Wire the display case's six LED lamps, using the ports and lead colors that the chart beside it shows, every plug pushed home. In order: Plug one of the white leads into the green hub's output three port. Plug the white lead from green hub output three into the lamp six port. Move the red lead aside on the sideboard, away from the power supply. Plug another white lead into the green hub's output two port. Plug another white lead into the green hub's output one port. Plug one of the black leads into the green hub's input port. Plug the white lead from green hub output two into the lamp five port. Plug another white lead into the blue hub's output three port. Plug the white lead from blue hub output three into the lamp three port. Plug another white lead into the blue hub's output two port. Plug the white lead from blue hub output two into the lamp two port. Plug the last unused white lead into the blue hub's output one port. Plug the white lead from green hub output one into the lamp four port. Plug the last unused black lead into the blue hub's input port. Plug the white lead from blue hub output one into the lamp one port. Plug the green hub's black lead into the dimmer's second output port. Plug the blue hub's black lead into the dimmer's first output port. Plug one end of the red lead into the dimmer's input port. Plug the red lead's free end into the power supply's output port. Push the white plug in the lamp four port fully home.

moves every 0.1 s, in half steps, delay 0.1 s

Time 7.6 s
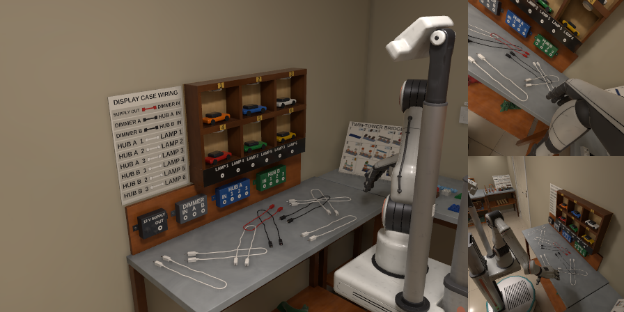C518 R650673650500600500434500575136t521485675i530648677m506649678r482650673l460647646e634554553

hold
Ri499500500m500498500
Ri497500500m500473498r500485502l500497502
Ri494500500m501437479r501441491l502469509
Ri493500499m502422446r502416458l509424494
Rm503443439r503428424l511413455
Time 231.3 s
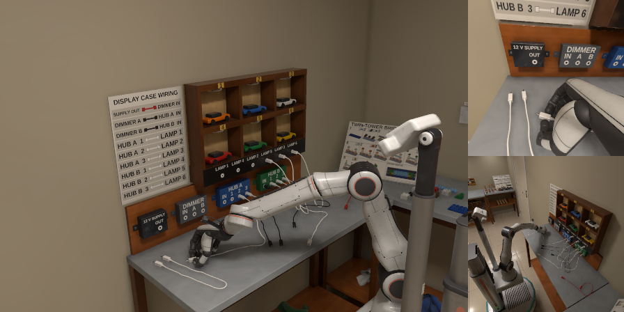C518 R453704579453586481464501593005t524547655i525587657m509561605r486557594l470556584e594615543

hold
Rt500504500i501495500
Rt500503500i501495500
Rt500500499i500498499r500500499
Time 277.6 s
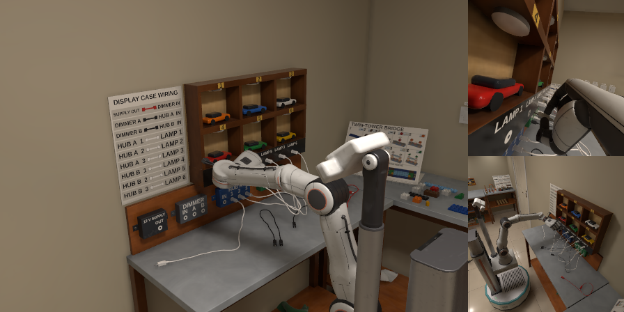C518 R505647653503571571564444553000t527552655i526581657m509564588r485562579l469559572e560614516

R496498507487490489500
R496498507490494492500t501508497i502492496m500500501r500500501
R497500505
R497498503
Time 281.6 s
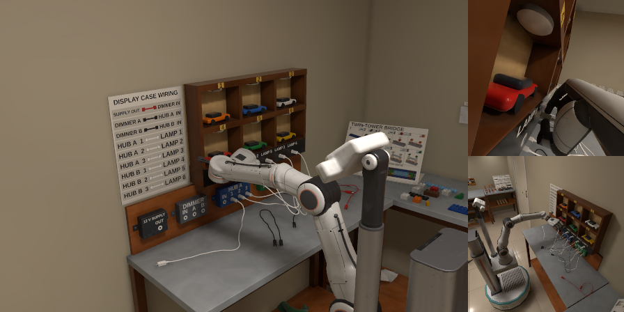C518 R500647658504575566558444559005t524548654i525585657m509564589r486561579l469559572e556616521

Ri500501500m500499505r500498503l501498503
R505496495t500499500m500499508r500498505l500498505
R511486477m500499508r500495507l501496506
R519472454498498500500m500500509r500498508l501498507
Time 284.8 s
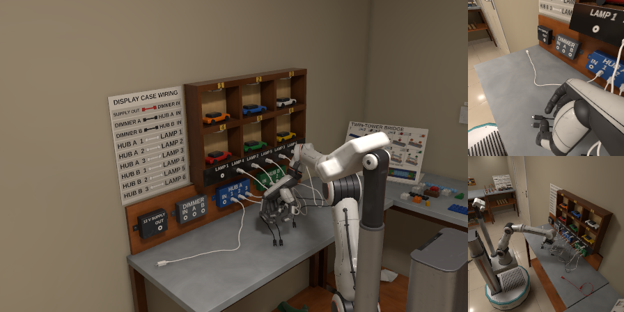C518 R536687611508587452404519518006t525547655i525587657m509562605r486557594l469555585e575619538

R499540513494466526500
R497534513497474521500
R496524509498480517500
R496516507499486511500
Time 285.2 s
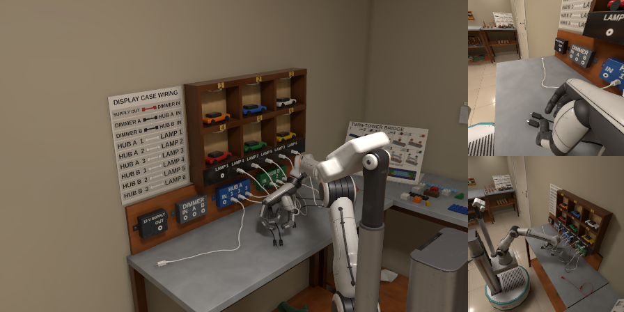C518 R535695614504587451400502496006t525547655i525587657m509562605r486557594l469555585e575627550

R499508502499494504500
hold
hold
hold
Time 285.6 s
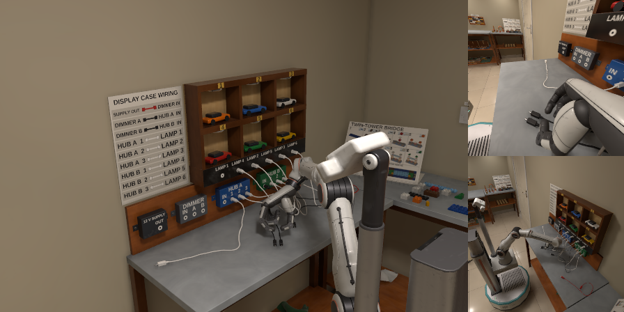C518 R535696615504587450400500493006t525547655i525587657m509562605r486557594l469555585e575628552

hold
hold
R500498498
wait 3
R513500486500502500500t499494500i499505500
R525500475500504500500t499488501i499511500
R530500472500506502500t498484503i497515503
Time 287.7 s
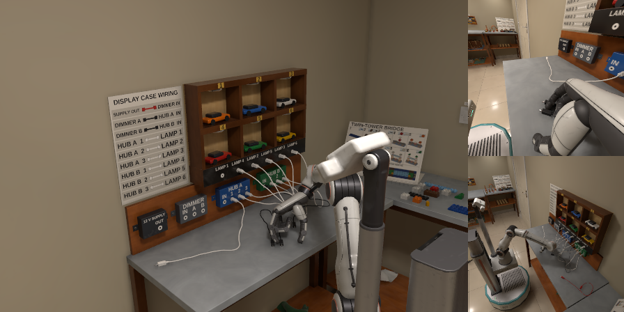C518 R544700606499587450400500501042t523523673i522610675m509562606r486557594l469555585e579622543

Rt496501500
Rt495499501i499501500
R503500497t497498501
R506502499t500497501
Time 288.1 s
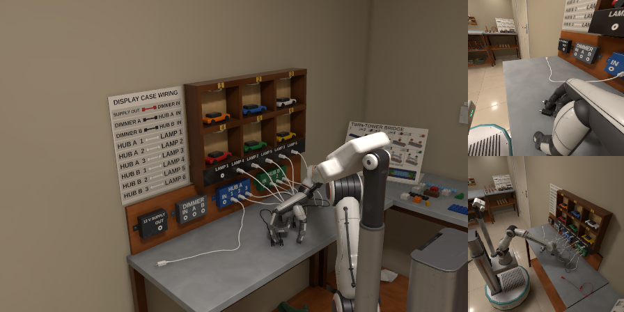C518 R544700606499587450400500501040t522525673i521611675m509562606r486557594l469555585e579622543

R508502498t499497500
R510502500t498496500
R514502499i501499500
R516502498t498499499
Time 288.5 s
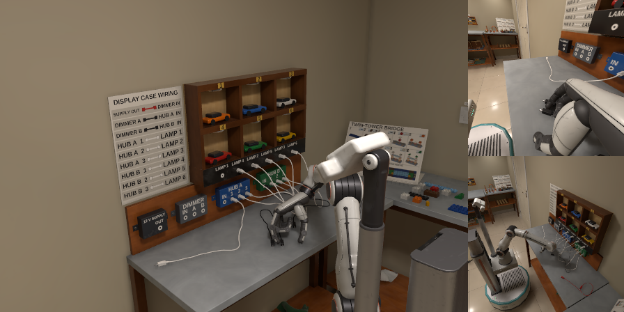C518 R546700606499587450400499501042t522524673i521612675m509562606r486557594l469555585e580622543

R518502498t497500499
R518502498t495501499
R520502499t496502499
R520502499t496502499
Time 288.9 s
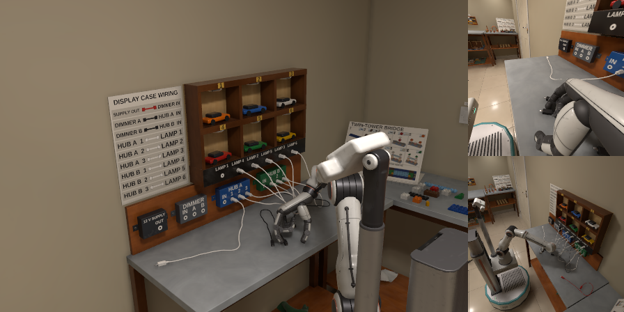C518 R549700606499587450400499501038t520528671i522612675m509562606r486557594l469555585e581622543

R514502499t497502499i499499500
Rt498501499
Rt499499499i499498500
hold
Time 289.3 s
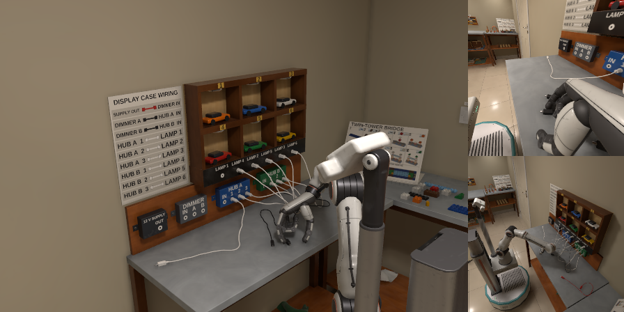C518 R551700606499587450400499501035t518531670i521612675m509562606r486557594l469555585e582622543

R502500500t502498500i500496495
R502486500t504500495i501491484
R498472500500498498500t505506485i502489482
R489476507500494498500t504506486i502490488
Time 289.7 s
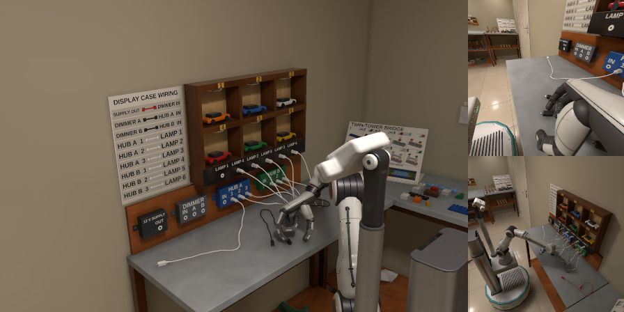C518 R551697606500587450400500500029t522532664i523602661m509562606r486557594l469555585e581622542

R483492515500488500500t502506491i502490496
R478500520500484500500t501506498i501490500
R478498520500484500500i501494500
R478498518500484500500t501504500i501494500
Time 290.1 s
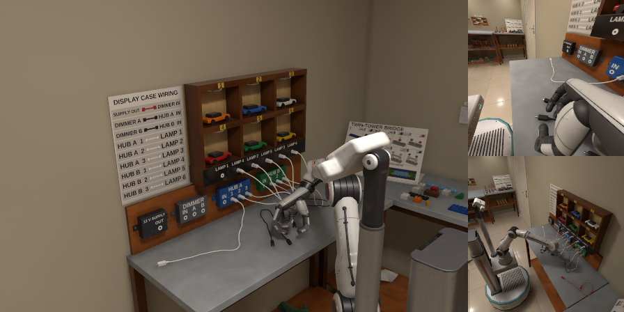C518 R547696610505587450401500490016t524540655i524591657m509562605r486557594l469555585e579626549

R480500519500486500500t501503500
R480500519500486498500
R482498517500486500500t500502500
R486498510t500503500i500499500
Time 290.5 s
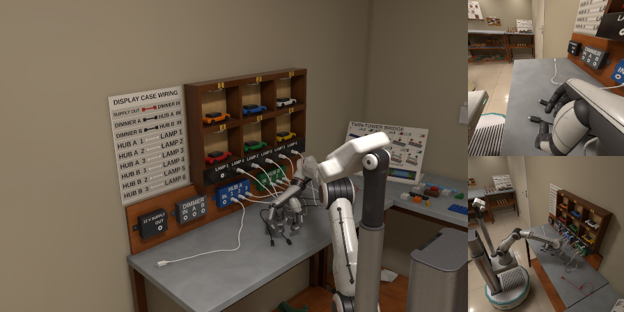C518 R542696615511587451403500478011t525543655i525588657m509562605r486557594l469555585e575631556

R496500501500498500500t500503500
Rt500502499i500496499
R501498498t500507497i501491496m500500496r500500496l501501497
Rt500501499i500498499m500499500r499500500l501500500
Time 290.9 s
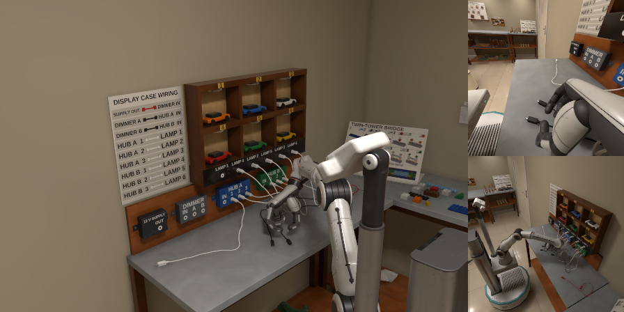C518 R542696615511586451403500478005t525547654i526584656m509562604r486557593l470556584e575632556

R501500496t500500501i500502501m500500501r500500501
R504510484500496500500i499505502r500500502
R510518473500494500500
R513522468500494500500
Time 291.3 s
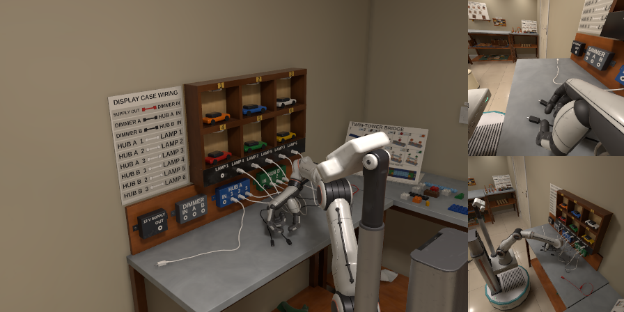C518 R543699613513586451403500475006t525547655i525586657m509562605r486557594l470555585e575630555

R513522468500496500500
R509524477
R505520486500498500500
R502514493
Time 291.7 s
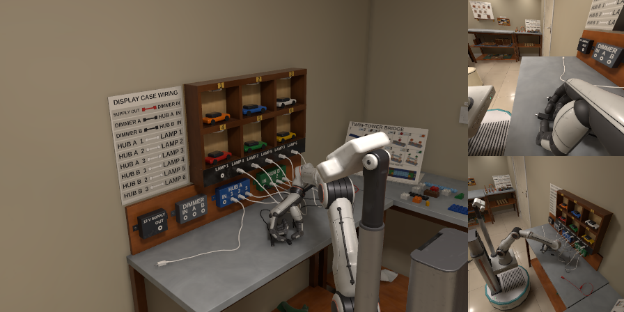C518 R545704608514586452404500473006t525547655i525587657m509562605r486557594l470555585e576628552

R499510496
R500504498
Rt499500500
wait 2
Rt499505500i500496500
hold
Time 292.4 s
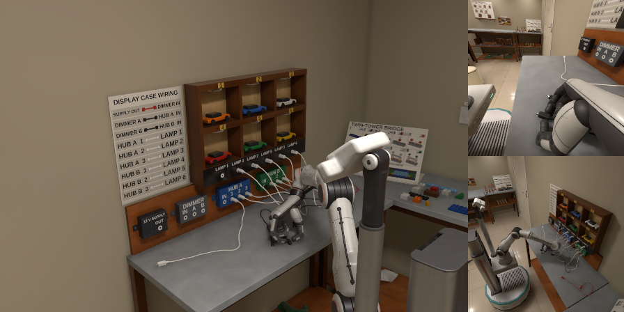C518 R545705608514587452404500473006t525547654i525586656m509562605r486557594l470555585e576628552

R501500498i500495500
Rt499503500i500495500
Rt499498500i500500501
R500500498t500502498i501497498m500500499r500500499l500500499
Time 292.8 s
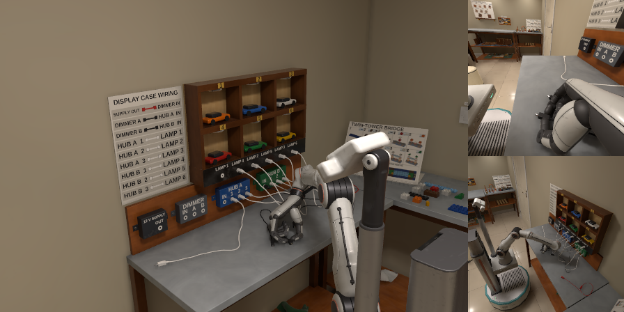C518 R545705608514587452404500473000t525551654i526582657m509562605r486557594l470555585e576628552

Rt500506497i501494496m500500495r500500496l500500496
Rt501510496i502491495l501500496
Rt501506498i501495498m500500495r500500496l501501496
Rt500503499i500497499m500500496r500500496l501501496
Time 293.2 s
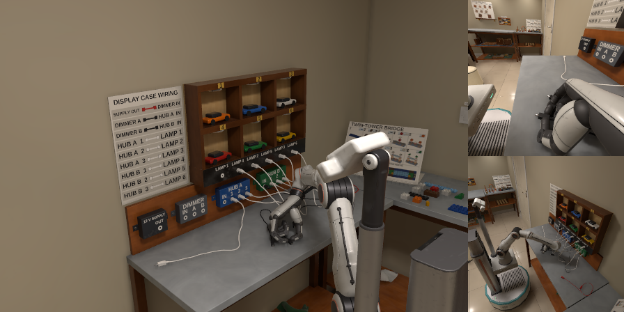C518 R545705608514586452404500473000t525552653i526581656m509562600r486557590l470556581e576628552

Rm500500496r500500496
Rm500500496r500501496l501501497
Rm500500496r500501496l500501497
R501484498t501505498i501494497m500500496r500501496l500501497
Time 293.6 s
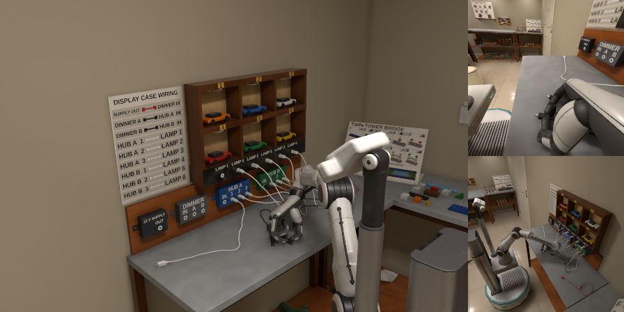C518 R545705608514586452404500473000t525552653i526581656m509562595r486558585l470557577e575628552

R501456498500502500500t501506498m500500496r499501496l500501497
R502424500500512500500i501493497m500501496l500501497
R504398499500530500500r499502498
R506386499500546500500m500502498r500502498l500501498
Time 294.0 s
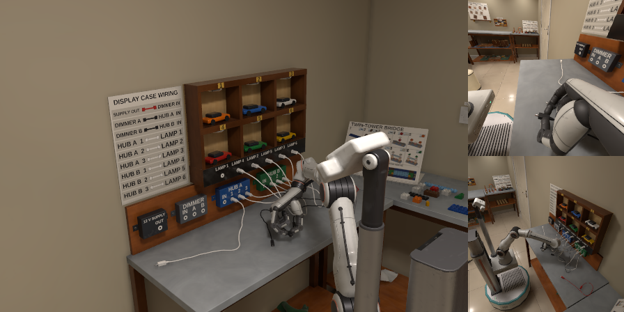C518 R545690608509586450401500484000t525552654i526581656m509563590r486559581l469558573e577625547

R504388499500556498500t501508497i501492496l500501499
R500402498500554490500t502510496i502490495r500502499
R493416498498550484500t502512495i502489494
R485432498499548480500t502513494i503487493
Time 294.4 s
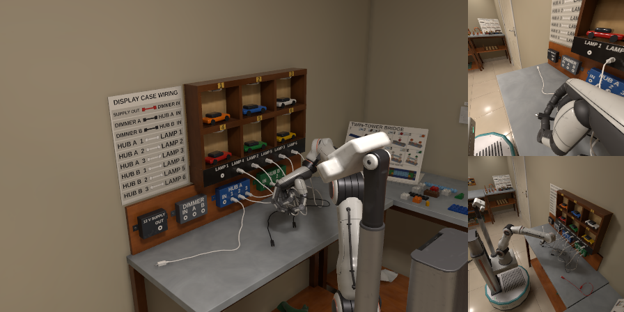C518 R544668608494586449403507523000t525552654i526581656m509564589r486561580l469559572e580617534

R483450498498546476500t502515493i503486492
R479464499500544473500i503485492
R478476501500544473500t502516493i502484492
R476484502502544473500
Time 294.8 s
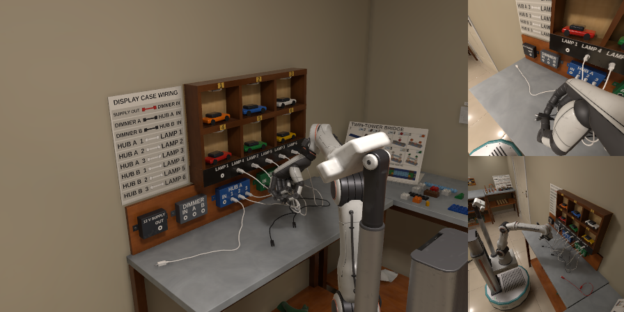C518 R540660608493586450420525554000t525552654i526581656m509564589r486561580l469559572e579613524

R475492500503544472500
R475496500504542474500
R473500500506542474500
R473506500508542475500
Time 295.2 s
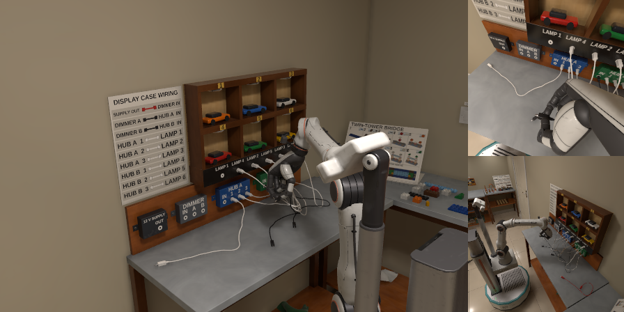C518 R535659609495588453448538577000t525552654i526581657m509564589r486561580l469559572e577611516

R473508500511542477500
R473512500511542479500
R471512501514540480500
R471514501516538482500
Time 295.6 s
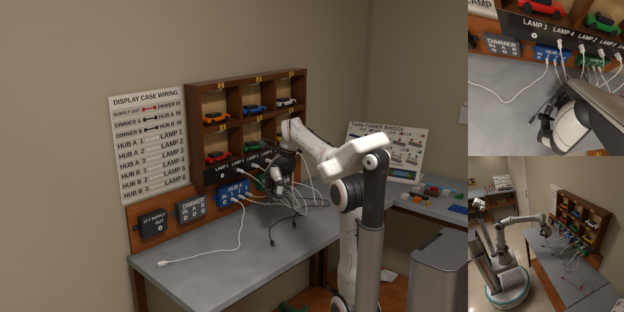C518 R529662610495592461482537591000t525552654i526581657m509564589r486561580l469559572e576610509

R471516501518538483500
R471518501521536485500
R471520501521534486500
R472520503524534490500
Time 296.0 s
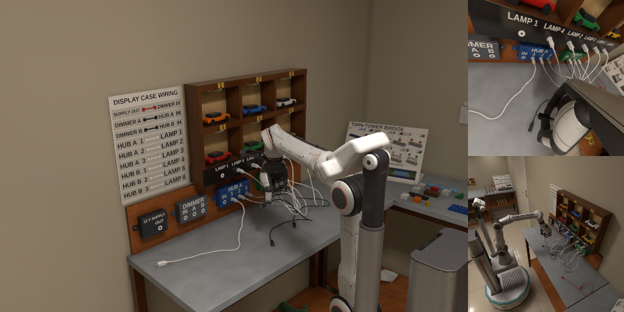C518 R523666611497597476512524596000t525552654i526581657m509564589r486561580l469559572e576610504

R472522503527532491500
R472522503527530491500
R470524505529528493500
R471526507532528494500
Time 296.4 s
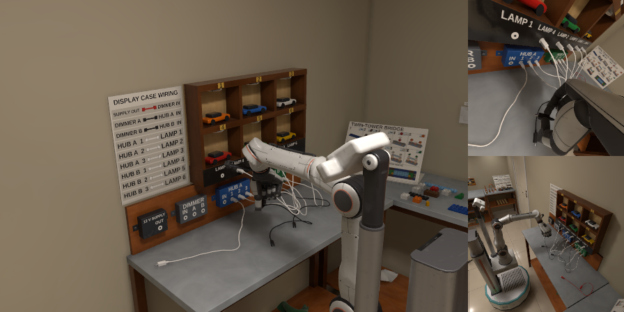C518 R516671613499600497535503593000t525552654i526581657m509564589r486561580l469559572e576610502

R471526509532526496500
R470526512534524498500
R468528514537522501500
R470528520538520503500
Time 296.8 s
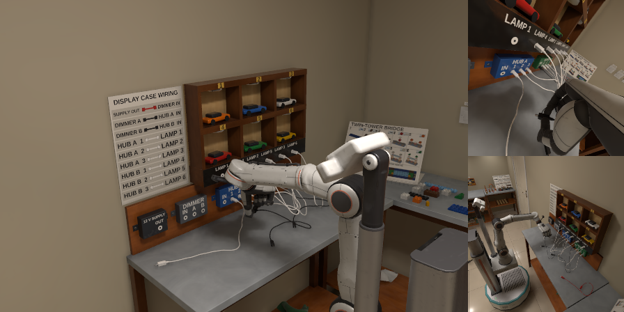C518 R510676617502597524552479583000t525552654i526581657m509564589r486561580l469559572e572610504

R469528526540518504500
R468528537543516506500
R465528550545514507500
R465524568544512510500
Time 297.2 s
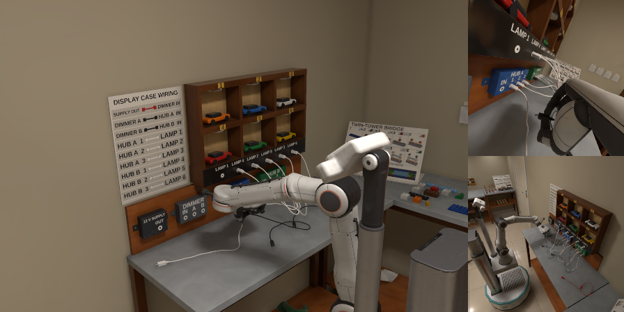C518 R502682627502585553563458565000t525552654i526581657m509564589r486561580l469559572e563612510

R465516591538508513500
R463508594530504511500
R461504582516502506500
R462500561507502502500
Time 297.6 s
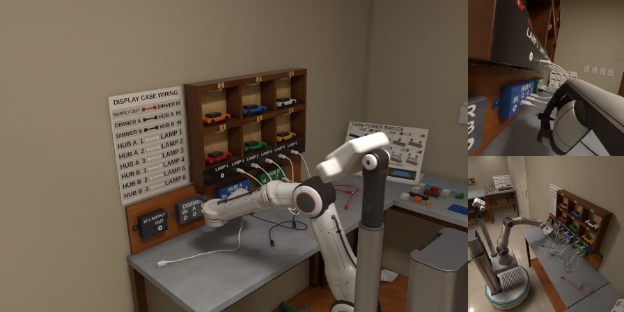C518 R493684646499572569569450553000t525552654i526581657m509564589r486561580l469559572e549618522

R469498543
R481498523
hold
R502496501t503514494i503486492
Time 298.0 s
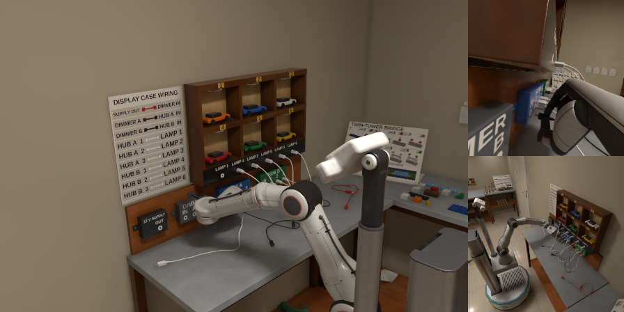C518 R487684652500572570569450552000t525552654i526581657m509564589r486561580l469559572e544622526

Rt503510496i502490495m500500499r499501499
Rt502506497i501493496
hold
hold
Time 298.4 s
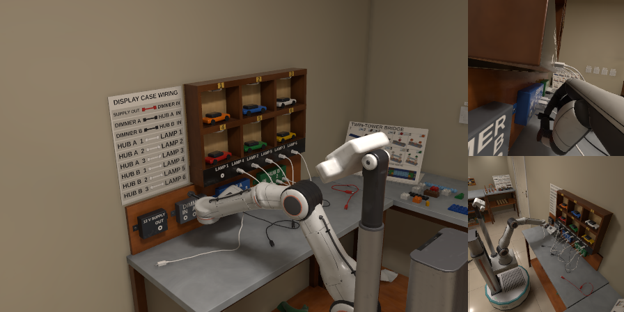C518 R488683652500572570569450552000t525552654i526581656m509564588r485562579l469560572e544622526

R504498501
hold
hold
hold
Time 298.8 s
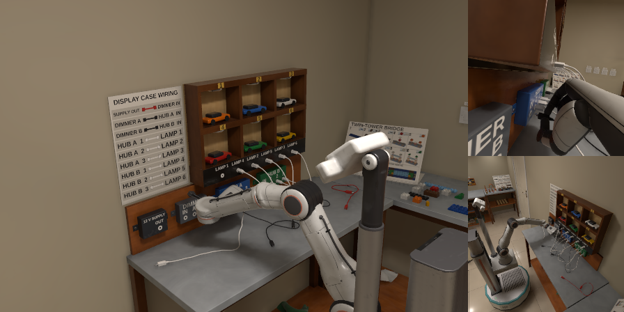C518 R488683653500572570569450552000t525552654i526581656m509564588r485562579l469560572e544622526

R497498505493496498500
R494496510490494494500
R496496509493498496500t501508497i501492496m500500501
R497496505t501507498i501493497
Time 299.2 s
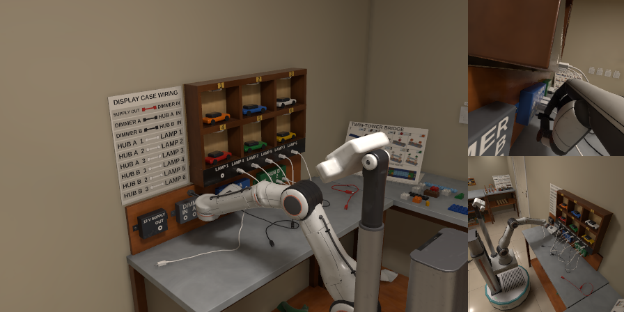C518 R487683654500575566566450556000t525552654i526581656m509564588r485562579l469560572e544623527

R497498505
R497498505
R497498505
R497498505
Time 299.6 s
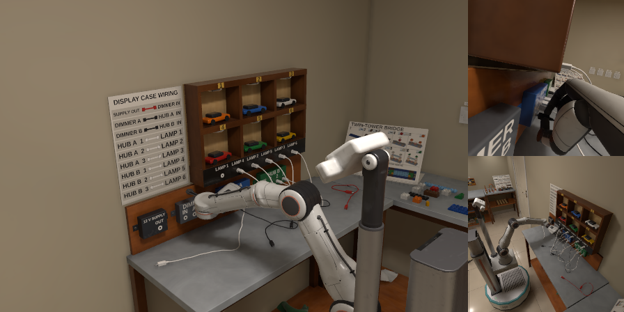C518 R486683655500575566567451556000t525552654i526581657m509564589r485562579l469560572e543623528

hold
Rt503509496i502491495
Rt503510495i502490494
Rt503512494i503488493
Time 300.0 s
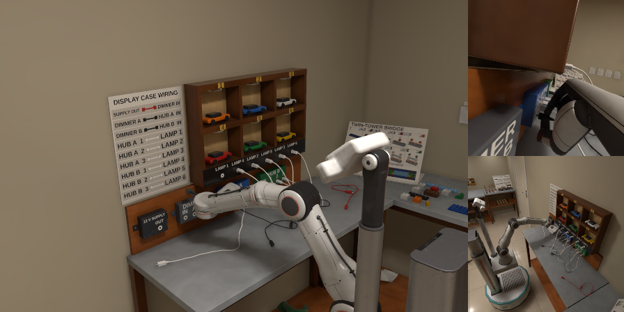C518 R486683655500575566567451556000t525552654i526581656m509564589r485562579l469560572e543624528

Rt503515493i503486492
R497498503t503516492i503484491
R495500505t503516493
R493500506
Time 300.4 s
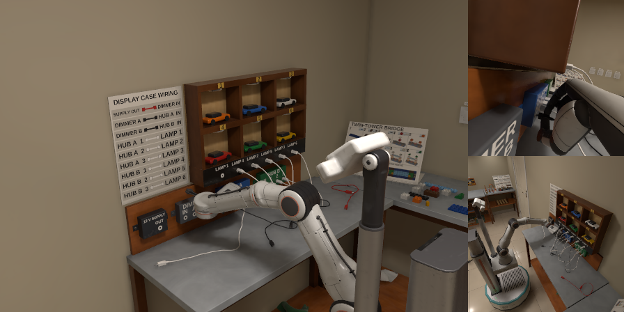C518 R485683656500575566567451556000t525552654i526581656m509564589r485562579l469560572e542624529

R493500506
hold
hold
hold
hold
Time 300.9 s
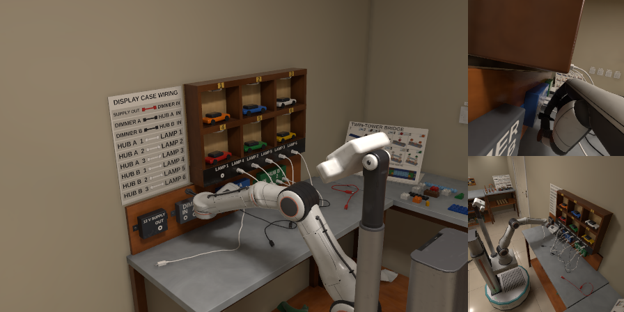C518 R485684656500575566567451556000t525552654i526581656m509564589r485562579l469560572e542624529

R493500506
R492500508
R490500511
R492500510
hold
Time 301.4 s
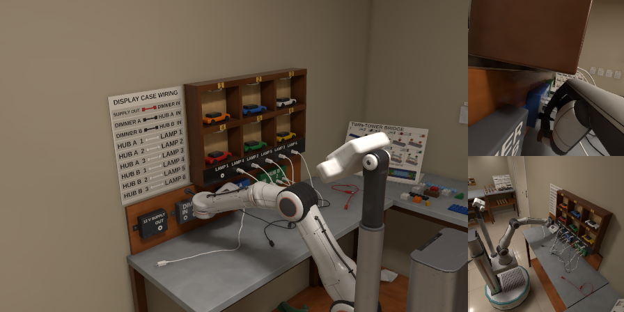C518 R484683657500575566567451556000t524552654i526581656m509564589r485562579l469560572e541625530

R493500506
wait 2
R497500503t502508497i501492496
R500498500t501500500i500499500
Rt500499500i500501500
Rt500498500i500502500
